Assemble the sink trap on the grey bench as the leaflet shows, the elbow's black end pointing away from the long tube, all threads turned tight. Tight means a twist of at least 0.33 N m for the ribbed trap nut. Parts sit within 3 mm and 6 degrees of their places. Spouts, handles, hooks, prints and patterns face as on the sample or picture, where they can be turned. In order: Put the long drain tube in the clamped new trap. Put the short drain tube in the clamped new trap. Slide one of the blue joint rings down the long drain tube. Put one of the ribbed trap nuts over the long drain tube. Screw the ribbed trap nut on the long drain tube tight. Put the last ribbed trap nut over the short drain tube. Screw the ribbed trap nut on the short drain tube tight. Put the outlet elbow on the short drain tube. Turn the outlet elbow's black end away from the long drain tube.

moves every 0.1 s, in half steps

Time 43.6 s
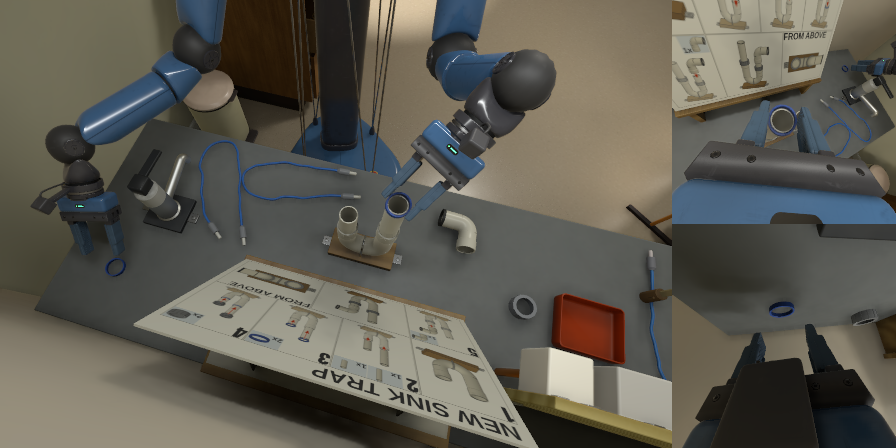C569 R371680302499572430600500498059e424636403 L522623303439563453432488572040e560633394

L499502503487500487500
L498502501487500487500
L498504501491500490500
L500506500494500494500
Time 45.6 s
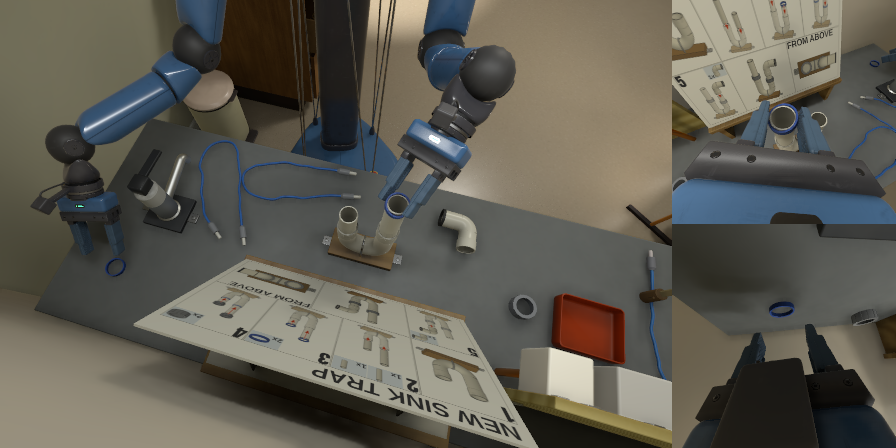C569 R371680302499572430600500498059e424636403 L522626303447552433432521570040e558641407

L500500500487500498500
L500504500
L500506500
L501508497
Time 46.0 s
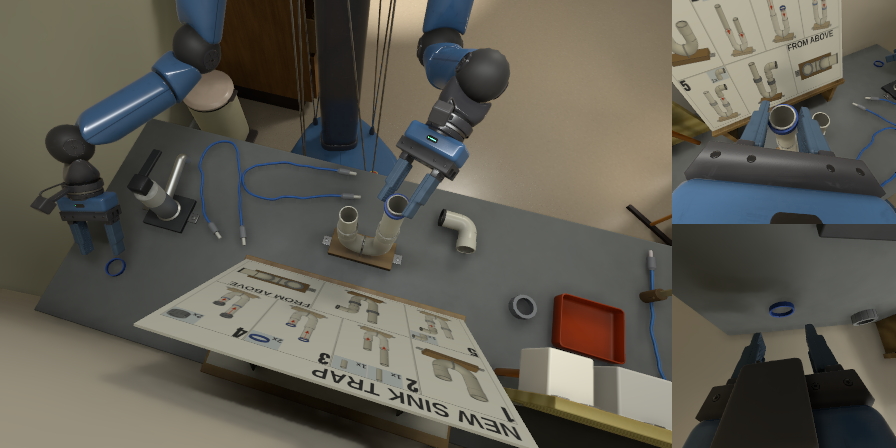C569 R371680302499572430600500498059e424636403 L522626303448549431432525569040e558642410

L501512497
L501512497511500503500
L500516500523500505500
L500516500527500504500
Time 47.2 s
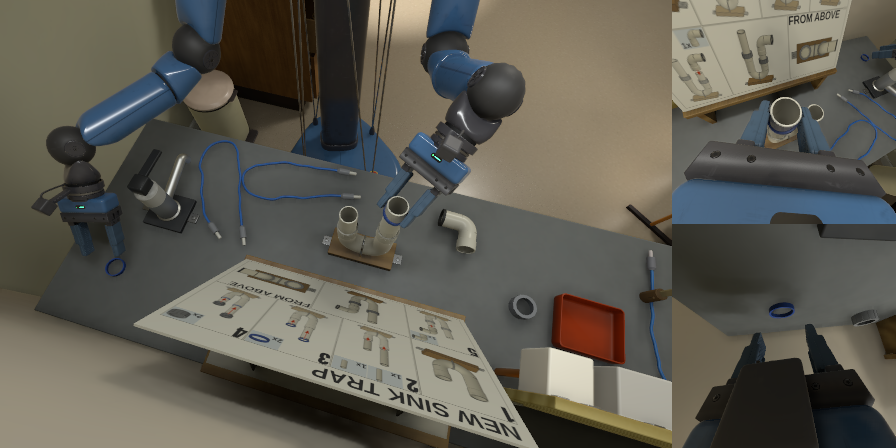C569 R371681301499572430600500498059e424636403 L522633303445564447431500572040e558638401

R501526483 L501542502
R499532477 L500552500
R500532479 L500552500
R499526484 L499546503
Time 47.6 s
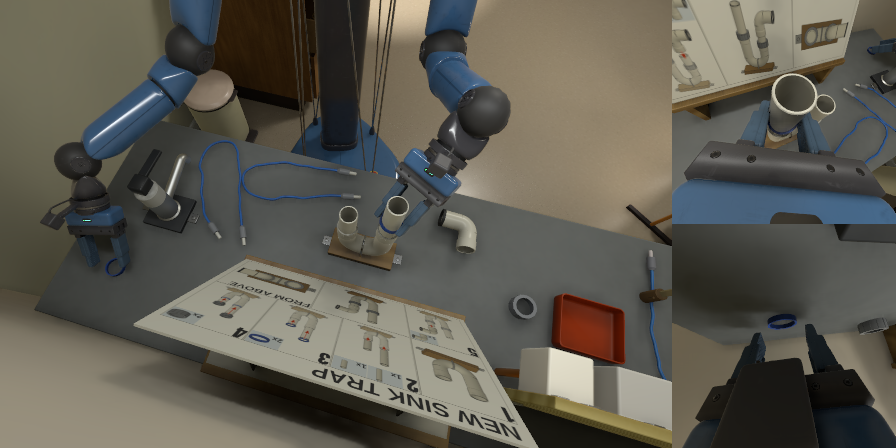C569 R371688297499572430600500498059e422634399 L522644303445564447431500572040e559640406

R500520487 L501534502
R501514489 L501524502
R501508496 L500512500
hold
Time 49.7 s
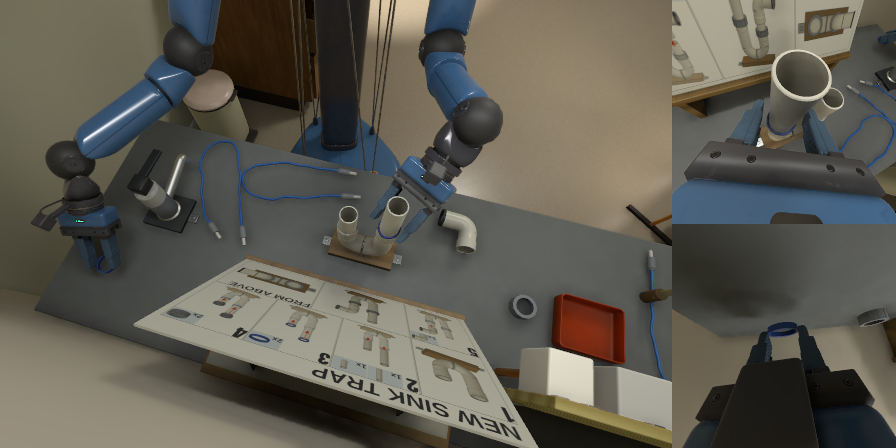C569 R371683295499572430600500498040e421633398 L522648303445564447431500572055e559641408

hold
hold
hold
hold
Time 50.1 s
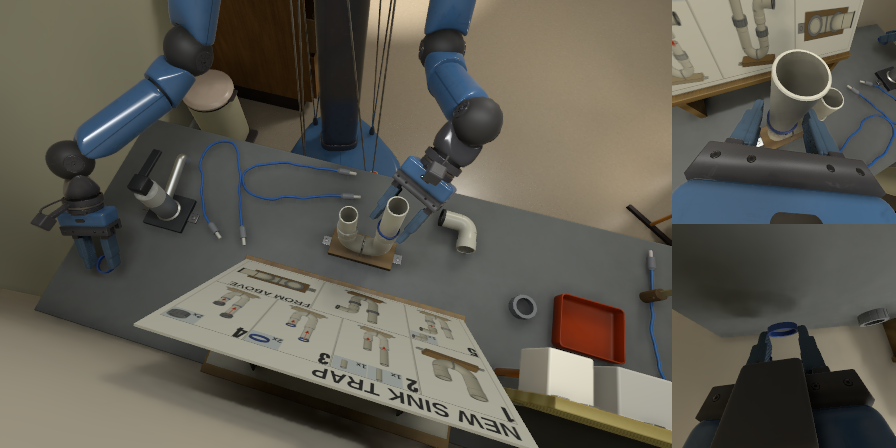C569 R371683295499572430600500498040e421633398 L522648303445564447431500572055e559641408

hold
hold
hold
hold
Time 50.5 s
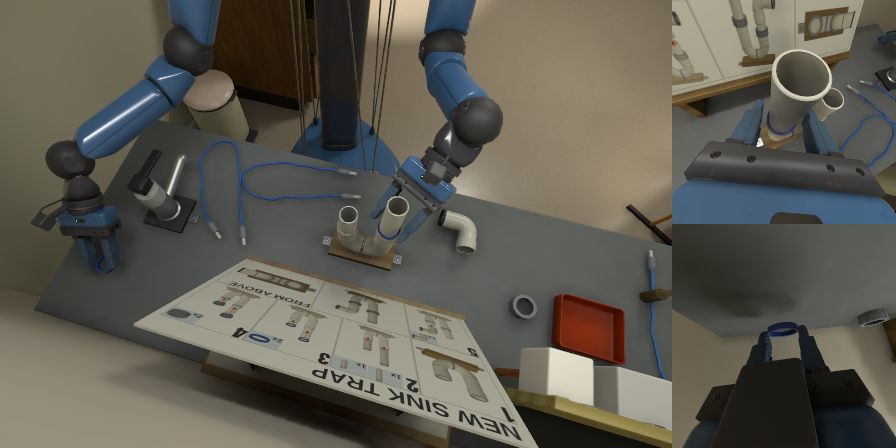C569 R371683295499572430600500498040e421633398 L522648303445564447431500572055e559641408

hold
hold
hold
hold
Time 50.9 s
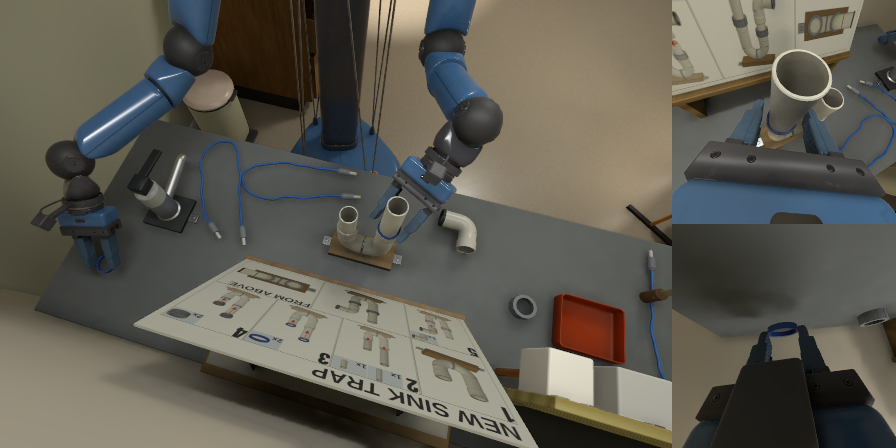C569 R371683295499572430600500498040e421633398 L522648303445564447431500572055e559641408

hold
hold
hold
hold
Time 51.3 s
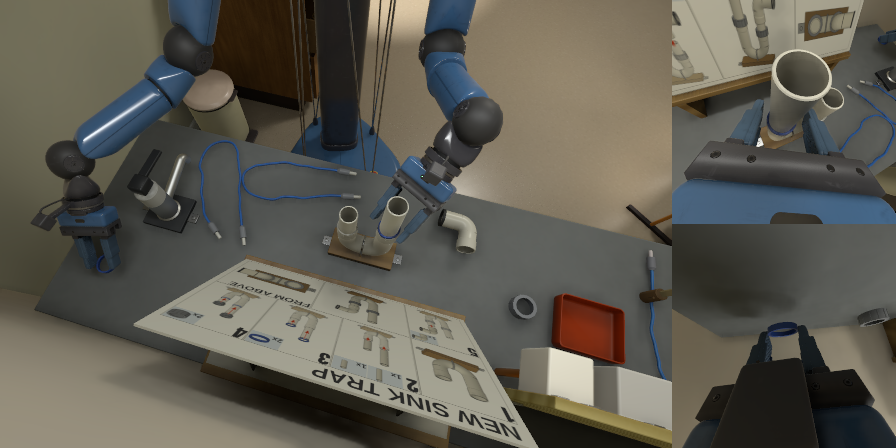C569 R371683295499572430600500498040e421633398 L522648303445564447431500572055e559641408

hold
hold
hold
hold
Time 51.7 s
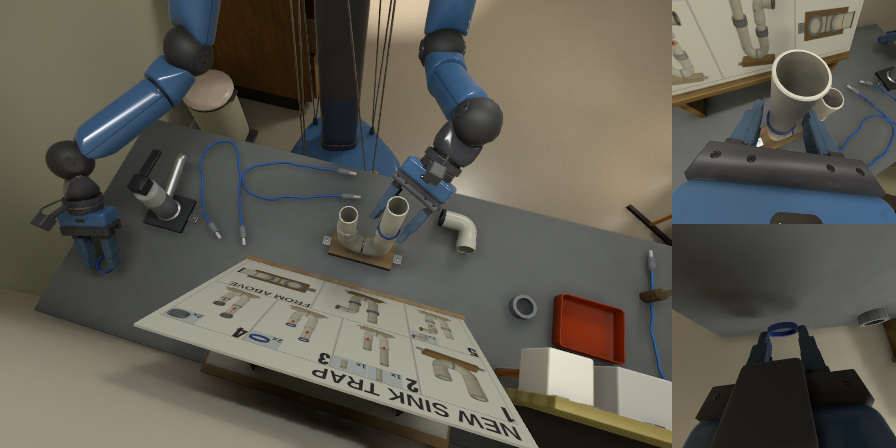C569 R371683295499572430600500498040e421633398 L522648303445564447431500572055e559641408

hold
hold
hold
hold
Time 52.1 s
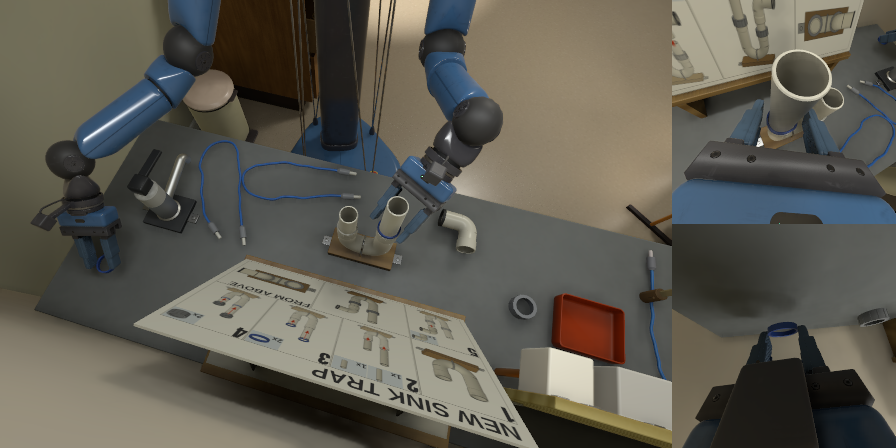C569 R371683295499572430600500498040e421633398 L522648303445564447431500572055e559641408

hold
hold
hold
hold
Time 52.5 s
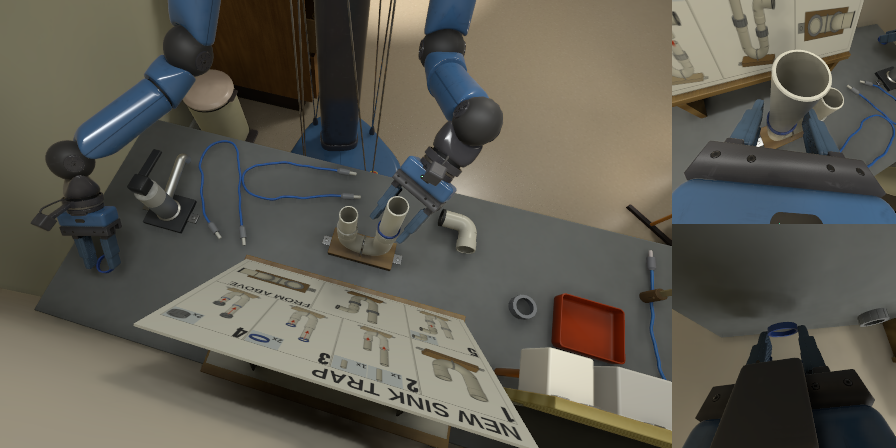C569 R371683295499572430600500498040e421633398 L522648303445564447431500572055e559641408

hold
hold
hold
hold
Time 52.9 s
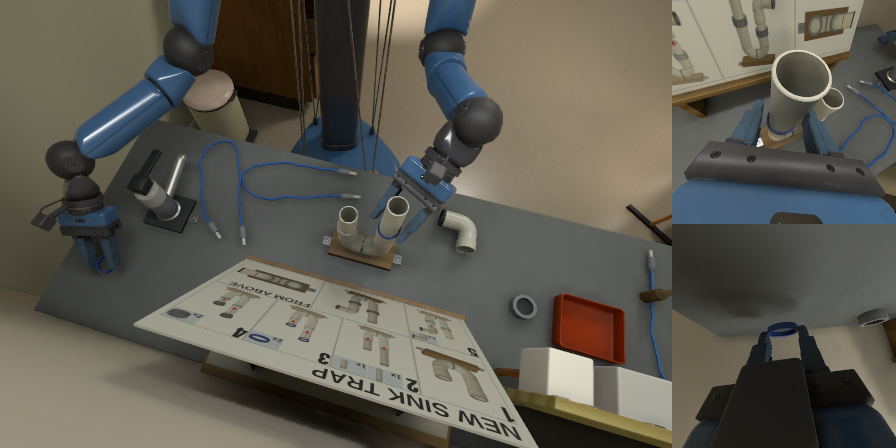C569 R371683295499572430600500498040e421633398 L522648303445564447431500572055e559641408

hold
hold
R502498499 L501498502
R510492497500498500500 L507492508
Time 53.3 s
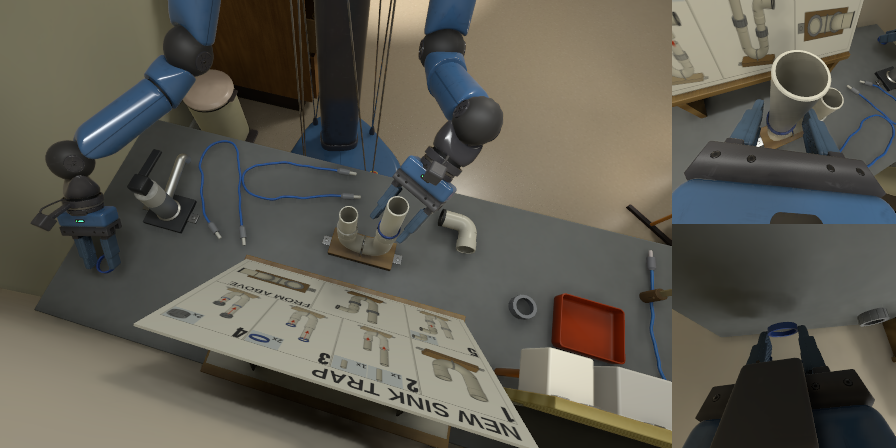C569 R371683295499572430600500498040e421633398 L522648303445564447431500572055e559641408

R523482493502494499500 L515482514
R544468486501488497500 L527468525
R564456483501484497500 L538460534
R580450487503480497500 L548460537499502496500
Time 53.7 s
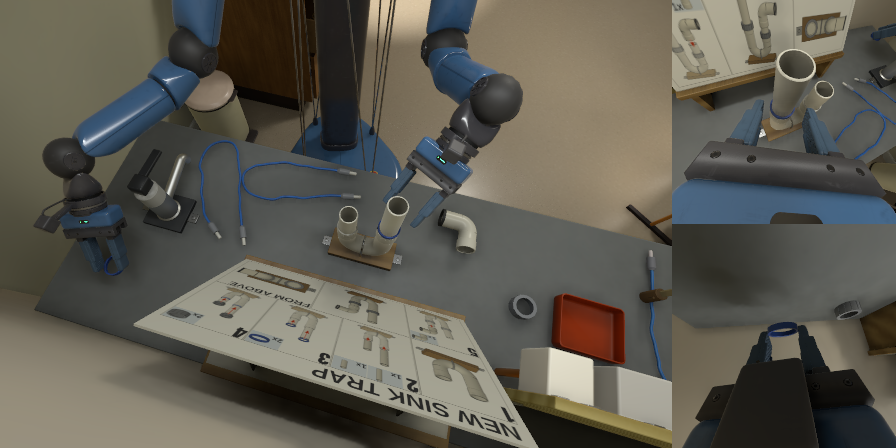C569 R382675292507572431600498508040e424633397 L529641309445564447431501572055e561642410

R591448489503478497500 L556470530494506489500
R597452496503478497500 L570504507484516471500
R599456501506480498500 L580540482475526456500
R601462505506480498500 L580558468472532446500
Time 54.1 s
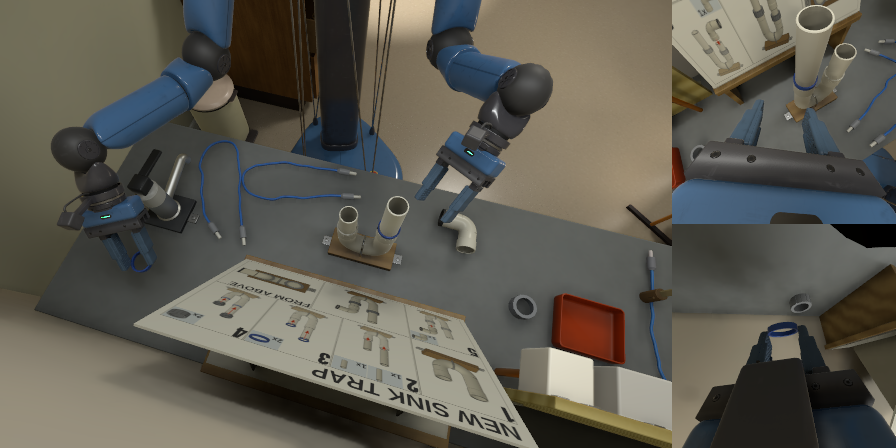C569 R404664291518575436597497523040e430635397 L545644309454569445446527580055e564642411

R604468508504480499500 L575560465471534442500
R605470512504482499500 L569554467471538442500
R604472517504482499500 L563550469473540442515
R602472517502484499500 L560544472475540443500
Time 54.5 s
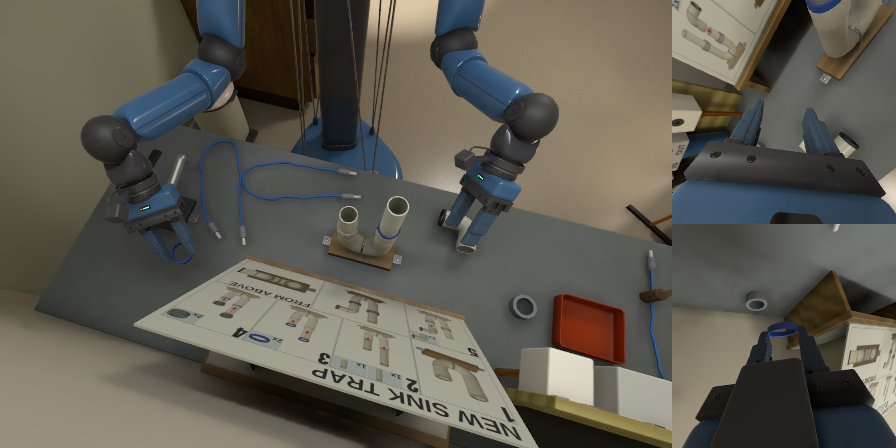C569 R427658294527576441593496536040e437638399 L560656302469574441489559580055e566642410

R602474517502484499500 L556538473475540443500
R602474515502484499500 L556532473477540442500
R602472517502484499500 L555528476479540442500
R600470518500484500500 L556524478479542442500
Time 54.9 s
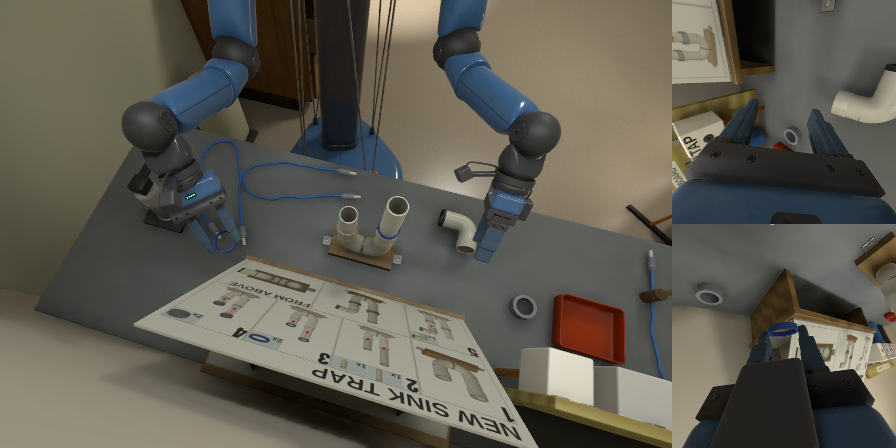C569 R447653297532577445589495546040e444640401 L571662297481575436534566567070e567641409

R600470518498486501500 L556520478480542439500
R600468518498486501500 L558516477482540439500
R600466518498486501500 L558512479485538440500
R600464516496486499500 L560512478487538439500
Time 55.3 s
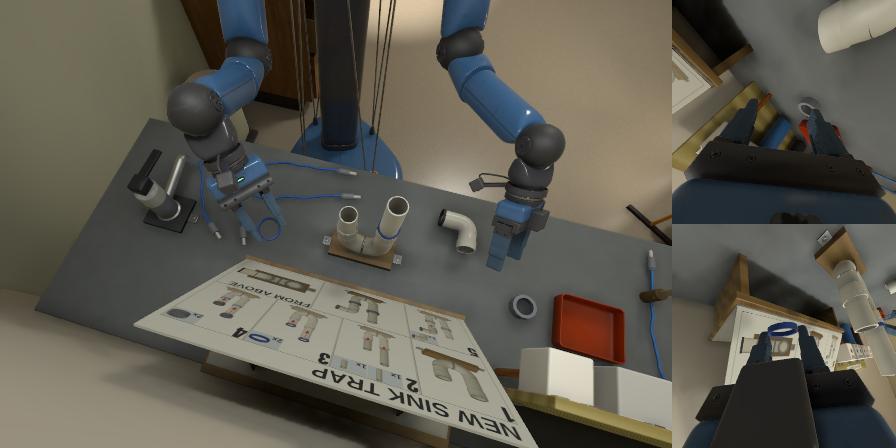C569 R472645302538576448583497556040e451641401 L585667291495571430582543537070e569641408

R600464518496486499500 L564514477488536437500
R599464518496486499500 L565520475489534440500
R599466518495486497500 L561528474491530446500
R595470520494486496500 L545534471494518462500
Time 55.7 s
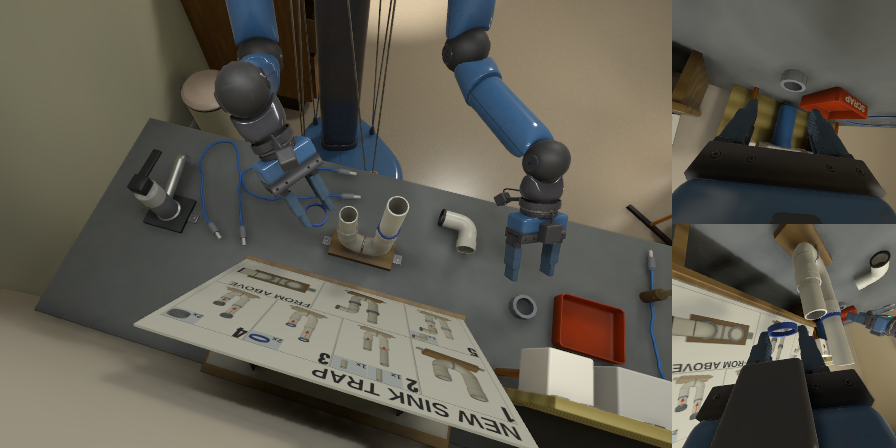C569 R494637306544574449577499564040e458640400 L599672285506565424599506513070e572639406

R588480518495488497500 L524534471498508480500
R565500512495490497500 L510526478
R540520508495492497500 L501516485
R518524505 L498508494500500500500
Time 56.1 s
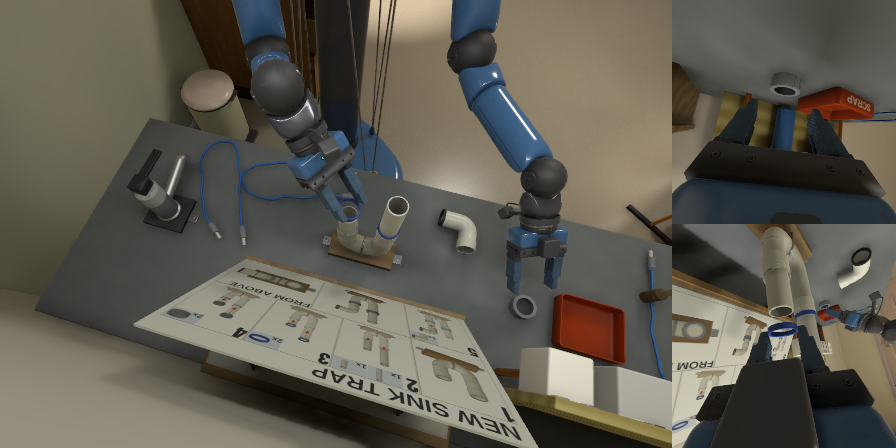C569 R506638308548572450572500569040e462640402 L601677280508564424599500511070e573637402

R505518503
R501510502
hold
hold
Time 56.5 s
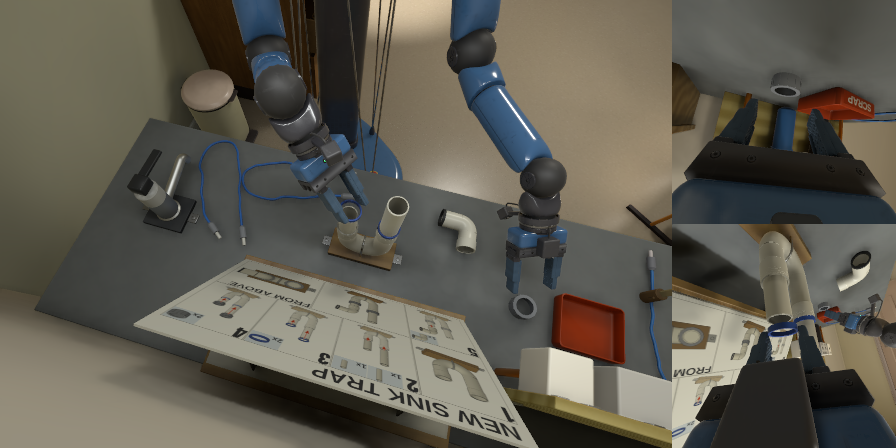C569 R507641308548572450572500569040e462641403 L601678280508564424599500511070e573637402

hold
R497502497506500494500
R494506496513500487500
R492506496514500485500
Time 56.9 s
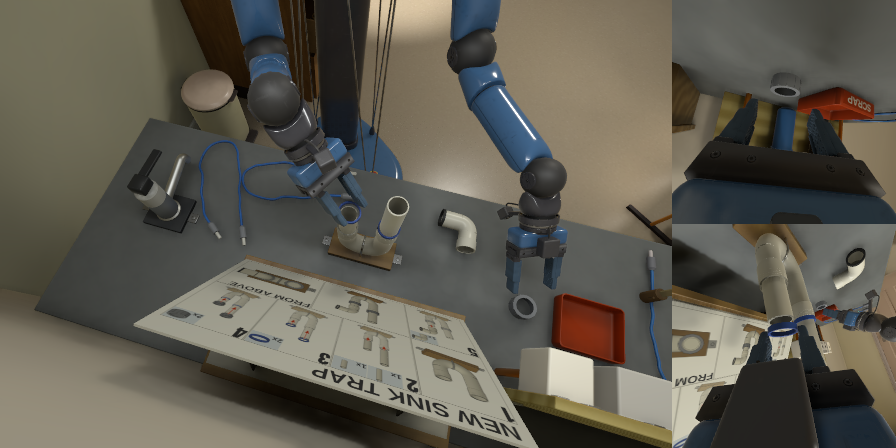C569 R506642308553571454572492569040e461641402 L601678281508564424599500511070e573637402

R493506498514500485500
R497508499510500491500
R499508498505500496500
R500506500
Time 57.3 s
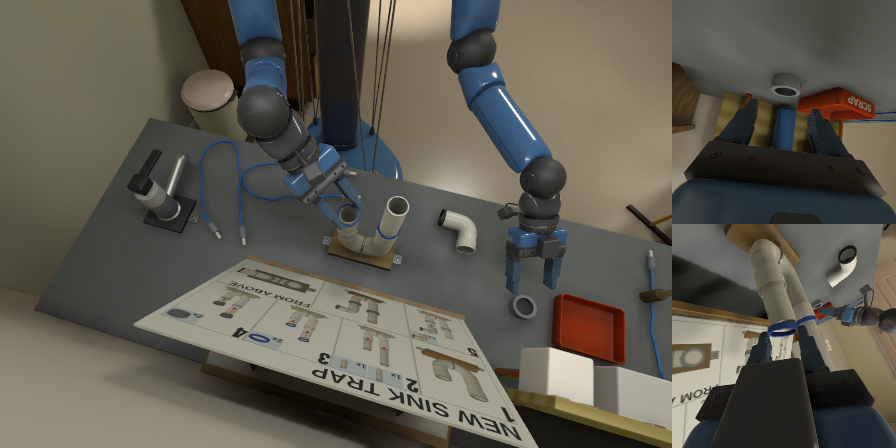C569 R505643307557571458571483568040e460640400 L601678280508564424599500511070e573637402

R501506502
R503504503
R504500505
R502500506
